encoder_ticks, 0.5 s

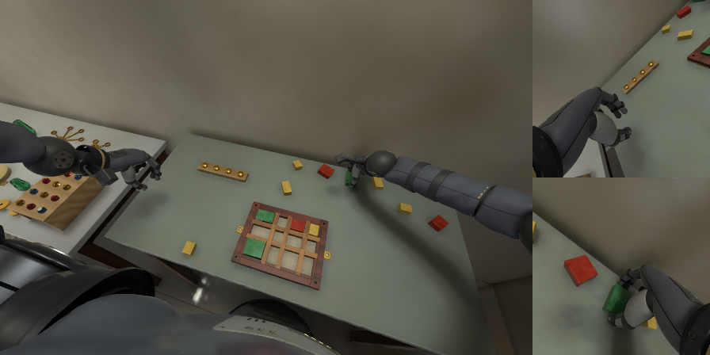R joints 73 30 -101 75 -137 47 -112, 657 -156 23, 0 0 -100, 100 2 0, 55, tips 15 11 125, 24 80 126, 6 82 125, -10 40 66, -21 39 60. L joints -7 130 -45 128 117 10 -9, 358 437 164, 0 0 -100, -99 17 0, 25, tips 15 -27 125, 24 -67 125, 6 -67 125, -10 -40 66, -21 -39 60. Torso joints 781. Base. Camera 122 21 634, 58 17 -80, 28 -96 0
2879,2394,895,2907,489,2580,776,55,15,11,125,24,80,126,6,82,125,-10,40,66,-21,39,60,1969,3531,1533,3504,3380,2158,1950,25,15,-27,125,24,-67,125,6,-67,125,-10,-40,66,-21,-39,60,781,0,0,2048

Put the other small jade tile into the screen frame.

2932,2434,895,3000,543,2589,697,35,19,59,109,22,55,119,6,56,118,-10,40,60,-20,39,55,1970,3532,1531,3505,3379,2159,1950,25,15,-27,125,24,-68,125,6,-67,125,-10,-40,66,-21,-39,59,781,0,0,2048
